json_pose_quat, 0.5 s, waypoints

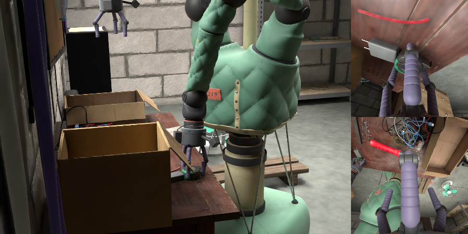R 289 -402 417, 0 0 -100, 0 -100 0, 102. L 423 13 17, 21 6 -98, -94 -25 -22, 63. Camera 1621 764 639, -79 -54 -29, -55 83 -2
{"right": {"position": [0.289, -0.402, 0.417], "rotation": [0.001, -1.000, 0.000, 0.001], "gripper": 0.102}, "left": {"position": [0.423, 0.013, 0.017], "rotation": [0.090, -0.788, 0.605, -0.065], "gripper": 0.063}}

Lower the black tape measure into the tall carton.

{"right": {"rotation": [0.000, -1.000, 0.000, 0.000]}, "left": {"position": [0.460, 0.006, 0.210], "rotation": [0.085, -0.756, 0.645, -0.073], "gripper": 0.051}}
